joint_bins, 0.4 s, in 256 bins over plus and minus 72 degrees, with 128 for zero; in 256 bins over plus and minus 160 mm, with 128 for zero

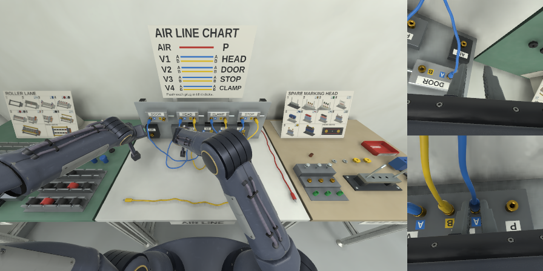R joints -48 60 -23 74 -51 28 73, 647 91 78, 73 0 -68, -2 100 -1, 14. L joints -8 2 -3 111 -58 34 60, 509 297 209, 68 19 -71, -37 93 -10, 25. Torso joints 456. Base. Camera 52 0 626, 74 -1 -67, -1 -100 0

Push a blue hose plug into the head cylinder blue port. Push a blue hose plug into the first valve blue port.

123 126 124 135 126 126 133 0 128 128 128 128 128 128 128 58 128 129 128 128
